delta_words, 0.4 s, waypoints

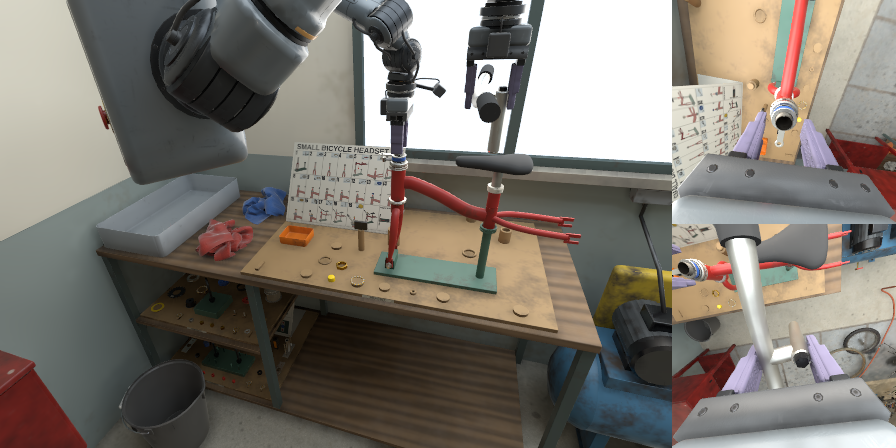R 274 159 695, 0 100 0, 95 -1 -33, 61. L 143 302 899, 0 100 0, -33 0 -94, 49. Base. Camera 698, -3 50 86, 100 6 0

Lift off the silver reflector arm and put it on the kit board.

R up 2 tipaway 0 close 10 L right 1 down 14 B500500500
